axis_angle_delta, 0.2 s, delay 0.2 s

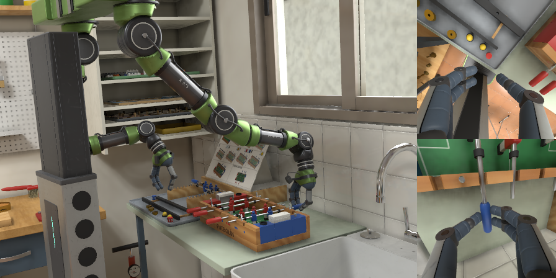R 626 -357 86, -1 33 -94, 18 93 32, 12, tips 0 -15 145, 12 14 145, -12 14 145. L 312 78 156, 0 0 -100, 36 -93 0, 33, tips 0 26 146, 12 -25 147, -12 -25 146. Base. Camera -653 -1521 589, 60 79 -13, 79 -61 -7

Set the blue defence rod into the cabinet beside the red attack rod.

right position: 0.0 0.0 0.0; rotation: 0.20 0.91 -0.36 0.1; gripper: 1.9; thumb: 0.0 -0.4 0.0; index: 0.0 0.4 0.1; middle: 0.0 0.4 0.0
left position: 0.0 0.0 0.0; thumb: 0.0 0.0 0.0; index: 0.0 0.0 0.0; middle: 0.0 0.0 0.1
base: 0.0 0.0 0.0
